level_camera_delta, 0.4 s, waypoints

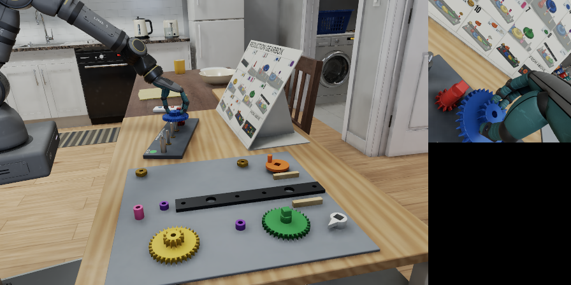R -137 280 946, 0 100 0, 100 0 -7, 30, tips 13 18 105, 20 59 105, 5 62 105. Base. Camera 363, -2 39 92, 100 4 0

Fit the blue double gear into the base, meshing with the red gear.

R500530500500500500485t501516497i499494499m501492498
